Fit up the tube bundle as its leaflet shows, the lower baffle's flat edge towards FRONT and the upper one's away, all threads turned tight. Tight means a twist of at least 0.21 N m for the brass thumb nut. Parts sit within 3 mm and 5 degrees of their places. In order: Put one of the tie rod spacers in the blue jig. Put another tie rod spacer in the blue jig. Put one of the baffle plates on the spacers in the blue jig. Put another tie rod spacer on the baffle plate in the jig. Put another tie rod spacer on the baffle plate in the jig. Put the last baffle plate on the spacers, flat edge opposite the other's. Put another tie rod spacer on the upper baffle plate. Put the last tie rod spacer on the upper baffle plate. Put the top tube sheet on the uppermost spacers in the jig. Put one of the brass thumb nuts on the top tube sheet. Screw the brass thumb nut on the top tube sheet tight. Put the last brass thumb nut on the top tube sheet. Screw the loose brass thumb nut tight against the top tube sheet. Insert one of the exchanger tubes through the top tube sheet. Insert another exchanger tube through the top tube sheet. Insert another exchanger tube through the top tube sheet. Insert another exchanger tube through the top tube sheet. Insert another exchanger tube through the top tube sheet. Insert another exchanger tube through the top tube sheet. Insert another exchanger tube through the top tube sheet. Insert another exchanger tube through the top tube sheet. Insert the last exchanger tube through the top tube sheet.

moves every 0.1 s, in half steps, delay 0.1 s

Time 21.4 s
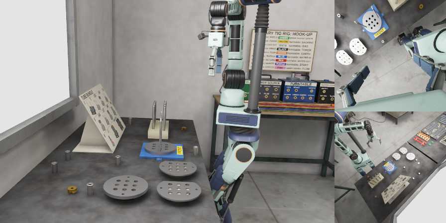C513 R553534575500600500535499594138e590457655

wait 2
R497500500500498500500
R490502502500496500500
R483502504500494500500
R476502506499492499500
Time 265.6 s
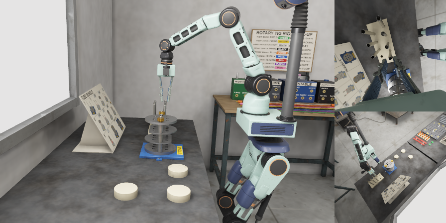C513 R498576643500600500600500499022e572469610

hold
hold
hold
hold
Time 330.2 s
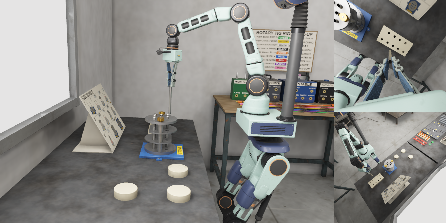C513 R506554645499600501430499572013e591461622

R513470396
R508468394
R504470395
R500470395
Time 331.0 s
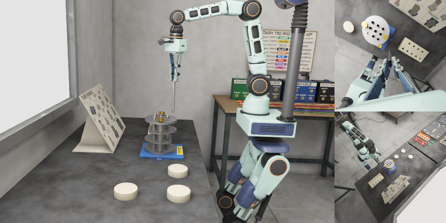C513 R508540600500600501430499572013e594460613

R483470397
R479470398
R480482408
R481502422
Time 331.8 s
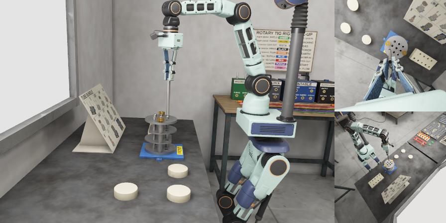C513 R501538568500600501430499572013e581465607

R500510502
R500506500
hold
hold
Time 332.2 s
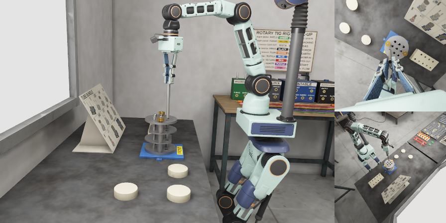C513 R501540568500600500430499572013e581465607

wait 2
R500502500
R500506500
R500510500
R500510500
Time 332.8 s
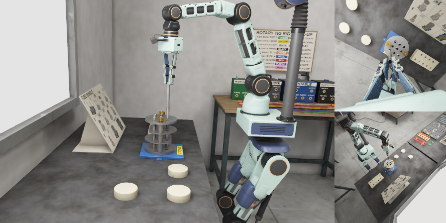C513 R501541568500600500430499572013e581465607

R500510500
R500510500
R500508500
hold
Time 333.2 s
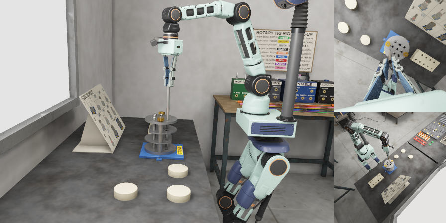C513 R501544568500600500430499572013e581465607

hold
hold
R502520500
R502544500500498502500
R502566500
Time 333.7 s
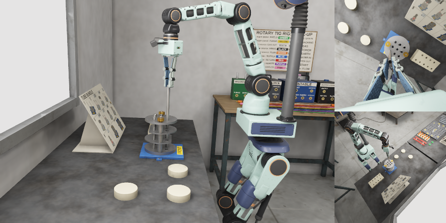C513 R501547568499600500430499572013e581465607

R502574500
R500584500
R500590500
R500586500
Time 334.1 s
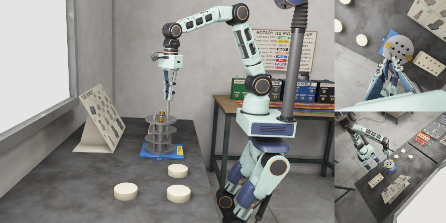C513 R502564568499600501430499571013e577467606

R500576502
R500556502
R500538502
R500520500
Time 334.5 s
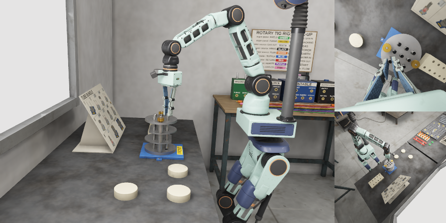C513 R502579568499600500430499571013e572469605

R500510500
R500506500
hold
hold
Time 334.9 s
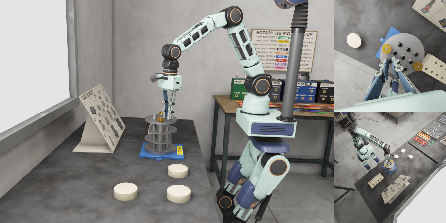C513 R502581568499600500430499571013e572470605

hold
R500498502500500500510
R500498502500500500509
R500498500
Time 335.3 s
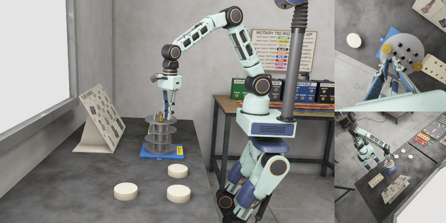C513 R502581568499600500430499571022e572469605

hold
R500490498
R500470500
R498448496
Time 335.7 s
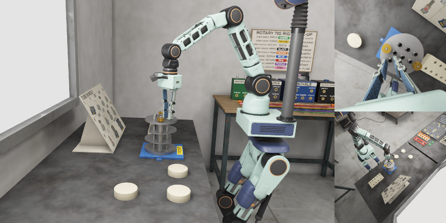C513 R502578568499600500430499571022e573469605

R491428491
R479422478
R468430465
R464442462
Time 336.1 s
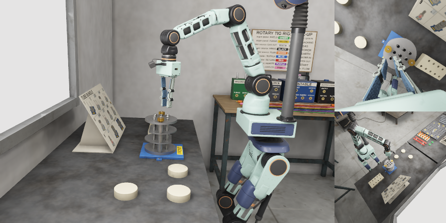C513 R497562563498600500430499571022e574469604

R468456469
R477470478
R484480484
R489488489
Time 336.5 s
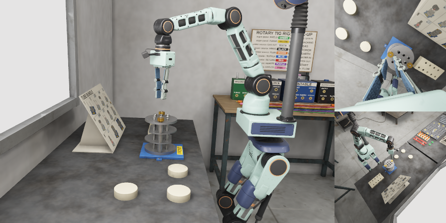C513 R492555558499600501430499571022e569472601

R493492495
R498496496
R498498498
hold
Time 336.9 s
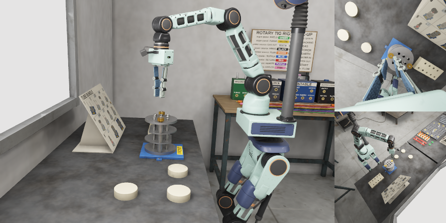C513 R491554557499600500430499571022e568472601

hold
R500500500
hold
hold
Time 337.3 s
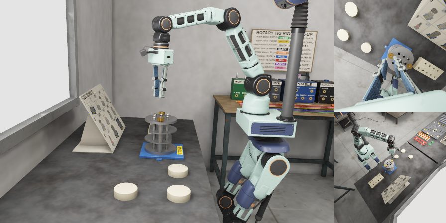C513 R491554557499600500430499571022e568472601

hold
hold
hold
hold
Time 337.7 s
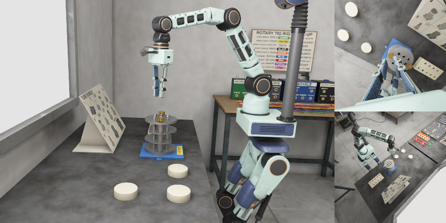C513 R491554557499600500430499571022e568472601

done
